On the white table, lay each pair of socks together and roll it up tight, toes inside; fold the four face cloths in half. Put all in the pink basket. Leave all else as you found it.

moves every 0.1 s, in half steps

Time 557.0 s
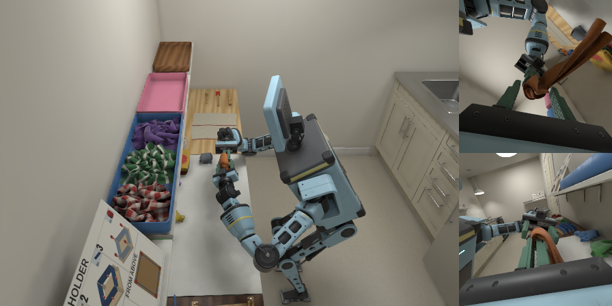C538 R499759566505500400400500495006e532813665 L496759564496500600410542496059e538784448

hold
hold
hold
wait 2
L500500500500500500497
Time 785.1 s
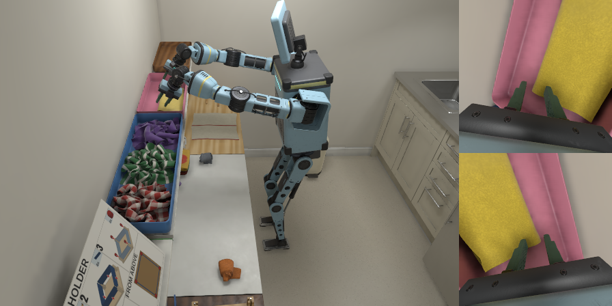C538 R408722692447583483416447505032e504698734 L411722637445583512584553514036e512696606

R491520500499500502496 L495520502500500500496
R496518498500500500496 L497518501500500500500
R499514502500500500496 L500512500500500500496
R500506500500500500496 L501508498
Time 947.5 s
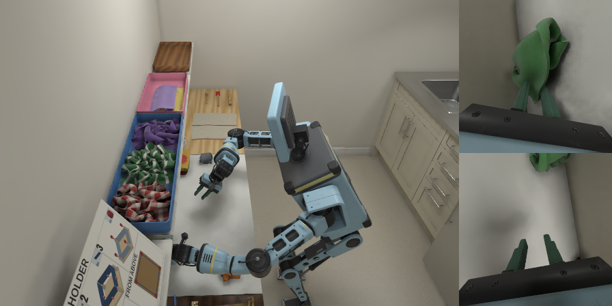C538 R463810556439579490421439502034e512776637 L418826488431553549543585469024e532789446

L500500500500500500497
hold
hold
hold
L500500500500500500496
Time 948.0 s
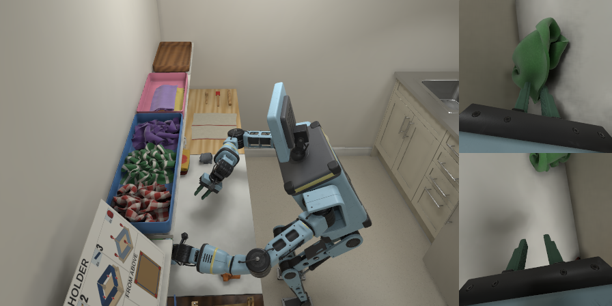C538 R463810556439579490421439502034e512776637 L418826488431553549543585469021e532789446

hold
L500500500500500500497
hold
hold
hold
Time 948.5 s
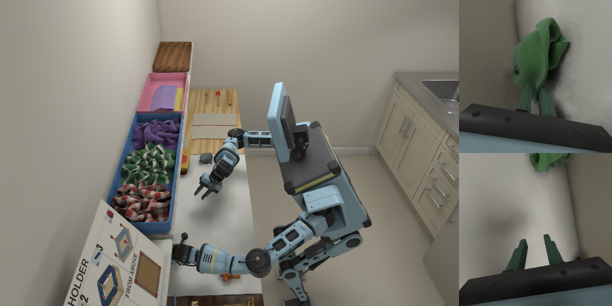C538 R463810556439579490421439502034e512776637 L418826488431553549543585469014e532789446

L500500500500500500496
hold
L500500500500500500497
hold
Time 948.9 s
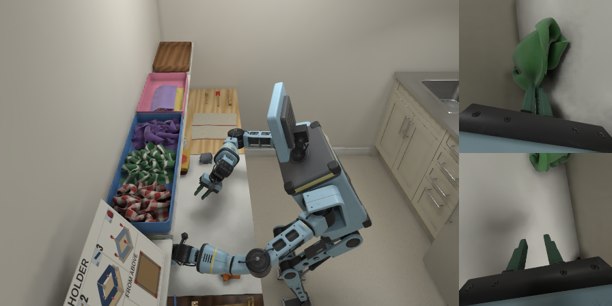C538 R463810556439579490421439502034e512776637 L418826488431553549543585469004e532789446

L500500500500500500504
hold
L500500500500500500497
hold
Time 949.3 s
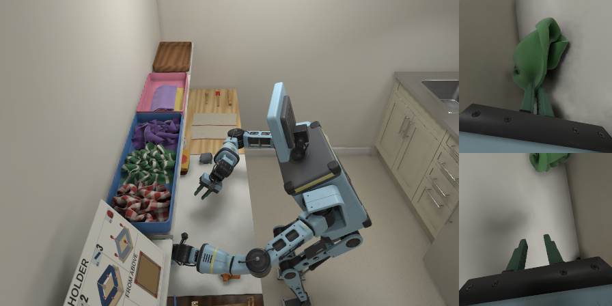C538 R463810556439579490421439502034e512776637 L418826488431553549543585469005e532789446

hold
hold
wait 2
R507498508496500498500 L509490505499496497506e501482485
R514494516494500494500 L517478511497494496500e503466474
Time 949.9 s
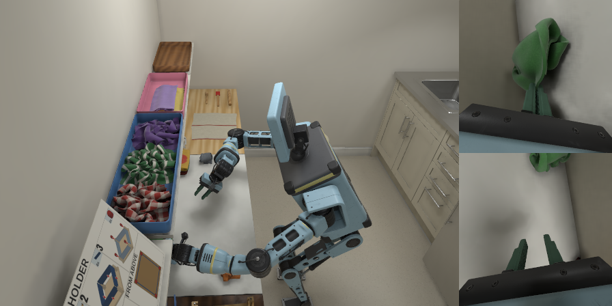C538 R463810556440579490420440502034e512776638 L418825488430553548544585470003e532787444

R522490523490498493500 L525466518497490494500e504456471
R524490527487498491500 L531462523496488491500
R525492529486498488500 L535462523496488491500
R525492529486498488500 L540464523496488491500
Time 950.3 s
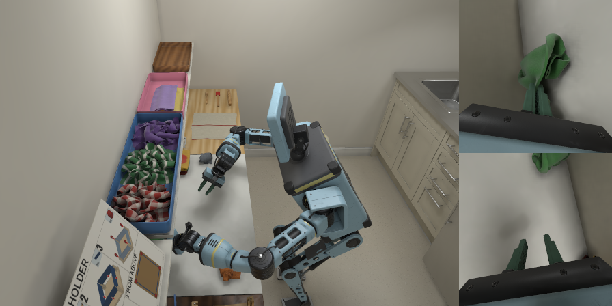C538 R468808562446582482416446506034e515777647 L424817493429558540550581471003e533778438

R523490526485496490500 L544468524497486489500
R519492524485496490500 L544470524497486489500
R517494523485496490500 L547472523497488489500
R517494523483496489500 L547472523498488492500
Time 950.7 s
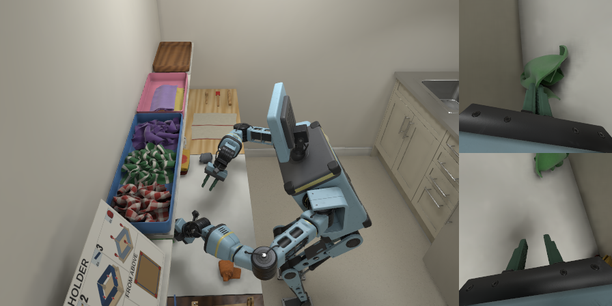C538 R472806568453583471412454510034e520778656 L434810498430564531559577474003e535772435

R518492521482496491500 L547472523496486491500
R518492521484496491500 L547472523497486489500
R517492523485496490500 L549472524497488489500
R517494523483496489500 L548472521496488491500
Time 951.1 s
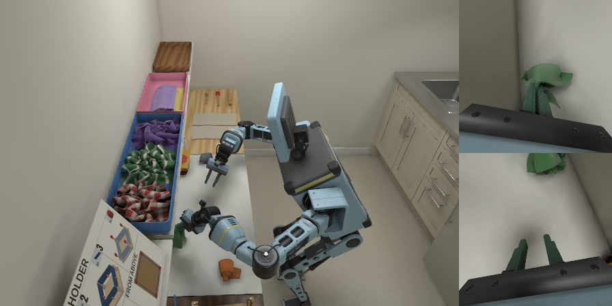C538 R476805573460583460408462512034e526779665 L445804503432569523566572479003e535769434

R515494522482496491500 L548470521499488488500e497472501
R515492522482496491500 L546468520503488486500
R517490523485496490500 L547464518504490484500
R518492521485496490500 L547464518506490485500
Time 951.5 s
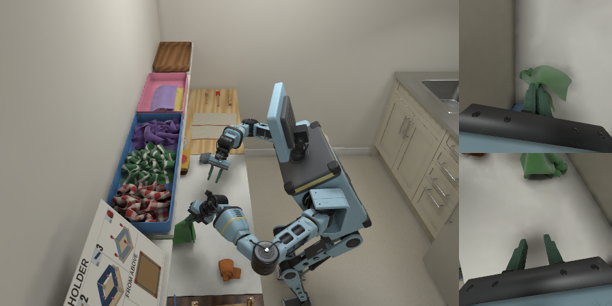C538 R480803578468580449405471514034e533780672 L455797507437575518574566486003e535763435

R517492518484494491500 L546462516507490483500
R516492517481492492500 L546462516507490483500
R514492516481494492500 L546462516509490484500
R512494516483494493500e530496525 L547462518509490484500
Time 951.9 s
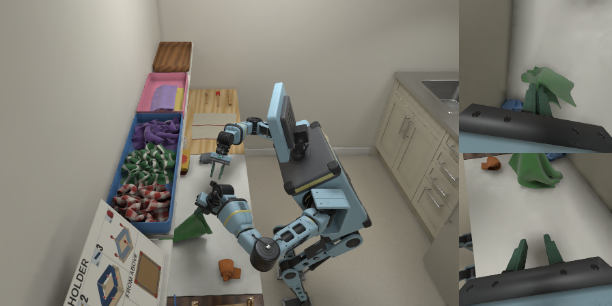C538 R483801582476574437403479512034e540781678 L465789511444581518582557495003e534759435

R515494515483492493500 L545462517507490483500
R515492515483492493500 L545462517507490483500
R514492516484494491500 L546462516507490483500
R512492516484494491500 L544460515509492484500e499472506
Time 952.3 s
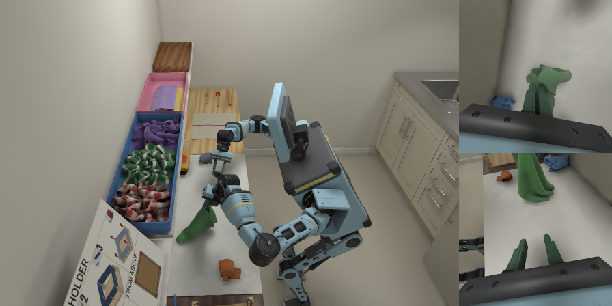C538 R486800585483567428402485510034e545780682 L475780514453586519588547505003e533754437

R513494514483492493500e513500505 L540456515508492486500e501468507
R515492515483492493500e521510511 L537454515508494486500
R515492515483494493500e521510511 L534452513508498486500
R513490514483494493504e519504510 L527446512507500488500
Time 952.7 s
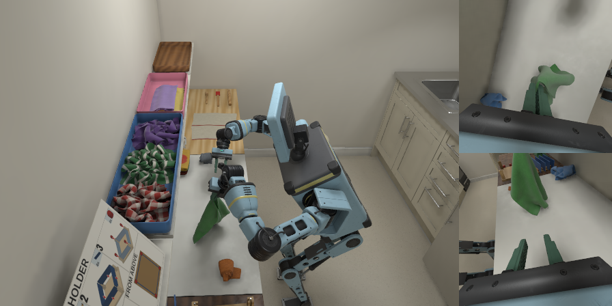C538 R489798588491558419400492506034e550782685 L484770518461589522592537511003e533748438

R512490511483492493500 L524444511507500488500
R510492507482492495506 L522444510507502488500
R509492505482494495500 L522444510507502488500
R508488502482494495505 L522442510506502489500
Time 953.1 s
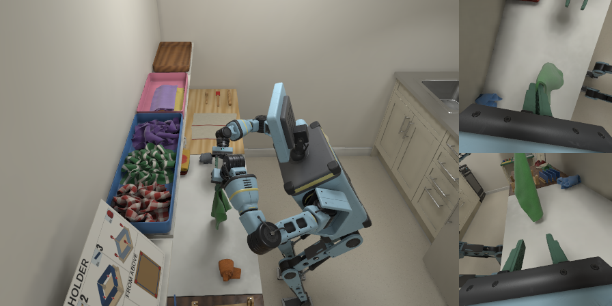C538 R492796590498548412400497501043e553783686 L489758520469591527595528512003e533742441

R508488502481492497500 L523442512506502489500
R509490500481492497500 L521446511506502489500
R506492501486494497500 L516456509505500491500e502478510
R503494499490498497500 L513470505504500493500e503480506
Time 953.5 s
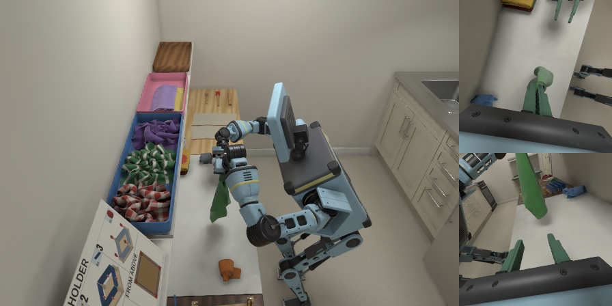C538 R493794590504536407400500496048e554786686 L493747522476592531597521511003e532737445

L506486501
R500498500498500499503 L502496501
hold
R500500500
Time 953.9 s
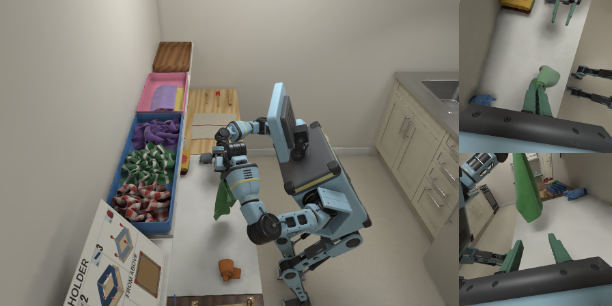C538 R493793590504534406400500496051e555786686 L494745523478592532597519512003e533736445

hold
hold
hold
hold
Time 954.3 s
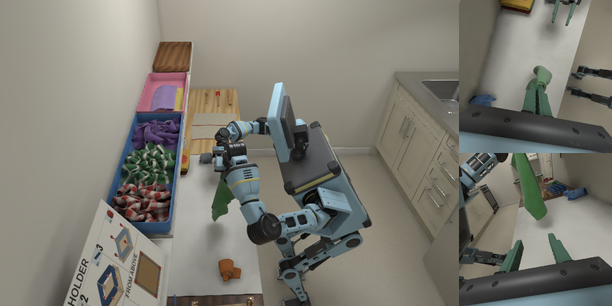C538 R493793590504534406400500496051e555786686 L494745523478592532597519512003e533736445

hold
hold
hold
hold
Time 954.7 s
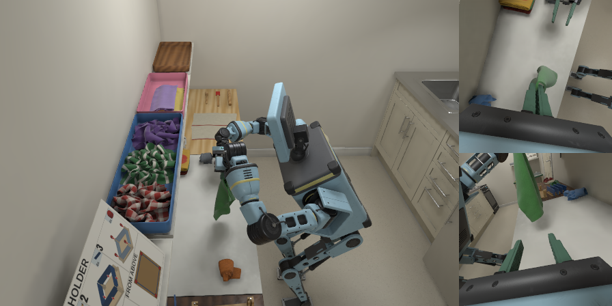C538 R493793590504534406400500496051e555786686 L494745523478592532597519512003e533736445

hold
hold
hold
hold
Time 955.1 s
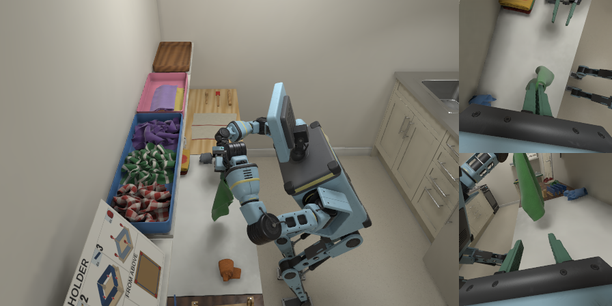C538 R493793590504534406400500496051e555786686 L494745523478592532597519512003e533736445

hold
hold
hold
hold
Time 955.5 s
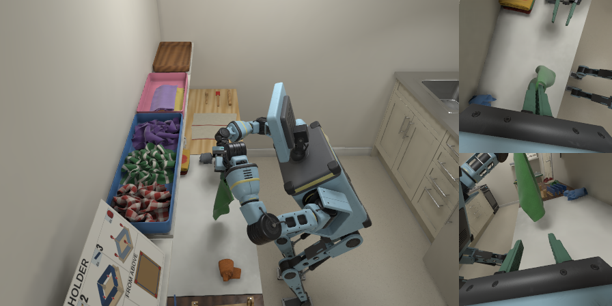C538 R493793590504534406400500496051e555786686 L494745523478592532597519512003e533736445

hold
hold
hold
hold
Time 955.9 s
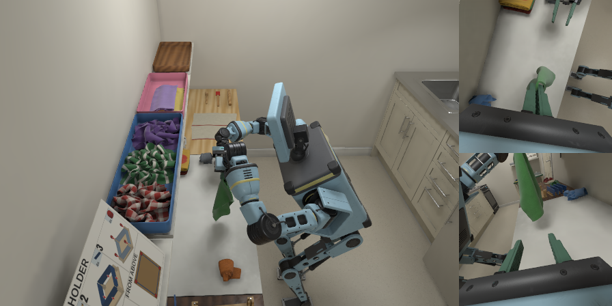C538 R493793590504534406400500496051e555786686 L494745523478592532597519512003e533736445

hold
hold
hold
hold
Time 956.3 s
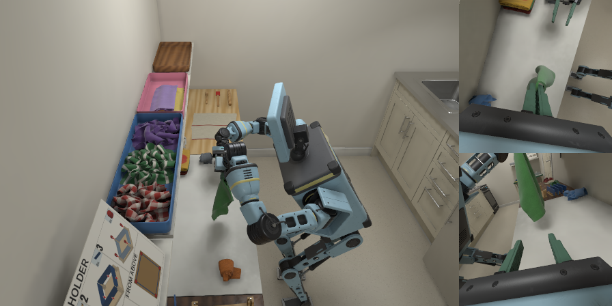C538 R493793590504534406400500496051e555786686 L494745523478592532597519512003e533736445

hold
hold
hold
hold
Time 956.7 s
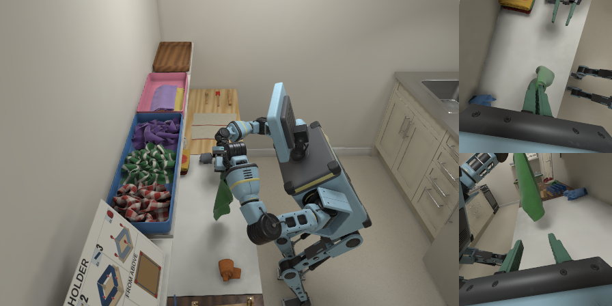C538 R493793590504534406400500496051e555786686 L494745523478592532597519512003e533736445

hold
hold
hold
hold
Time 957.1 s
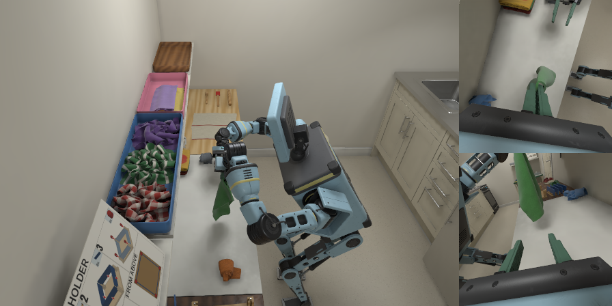C538 R493793590504534406400500496051e555786686 L494745523478592532597519512003e533736445

hold
hold
hold
hold
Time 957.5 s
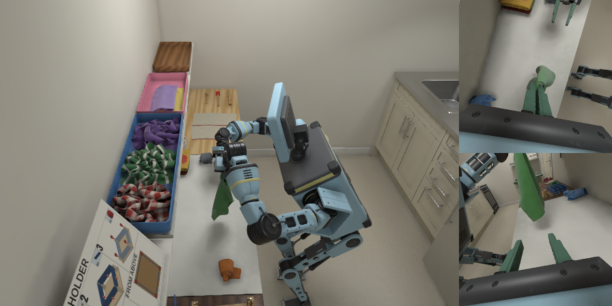C538 R493793590504534406400500496051e555786686 L494745523478592532597519512003e533736445

hold
hold
hold
hold
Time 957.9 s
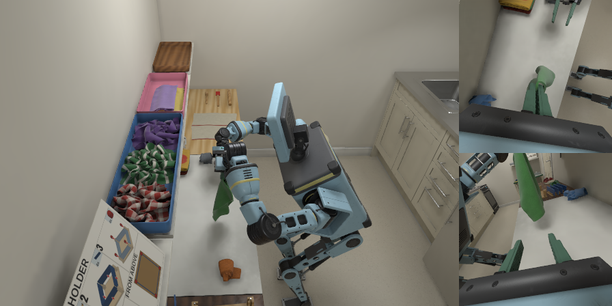C538 R493793590504534406400500496051e555786686 L494745523478592532597519512003e533736445

hold
hold
hold
hold
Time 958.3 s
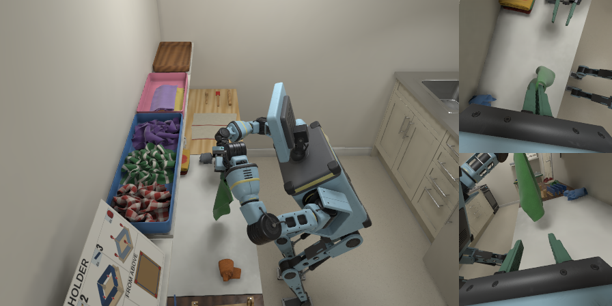C538 R493793590504534406400500496051e555786686 L494745523478592532597519512003e533736445

hold
hold
hold
hold
